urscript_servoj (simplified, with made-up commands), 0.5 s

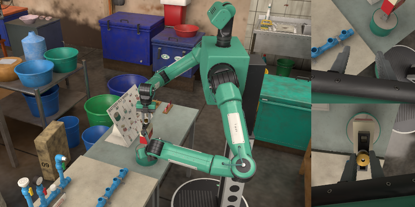R joints 50 12 -70 104 -128 107 172, 459 36 302, 0 0 -100, -100 4 0, 23. L joints -18 57 5 117 -90 61 126, 444 345 305, 30 -64 -70, -91 -42 -1, 50. Torso joints 848. Base. Camera 337 1480 1277, 4 -86 -51, -100 -5 0
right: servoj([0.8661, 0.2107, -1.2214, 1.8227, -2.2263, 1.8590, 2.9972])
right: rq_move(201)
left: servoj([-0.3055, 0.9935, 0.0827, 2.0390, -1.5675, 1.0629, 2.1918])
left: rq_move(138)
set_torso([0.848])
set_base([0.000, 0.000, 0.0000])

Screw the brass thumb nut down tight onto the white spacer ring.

right: servoj([0.8708, 0.2107, -1.2293, 1.8224, -2.2304, 1.8545, 2.9806])
right: rq_move(171)
set_base([0.000, 0.000, -0.0001])
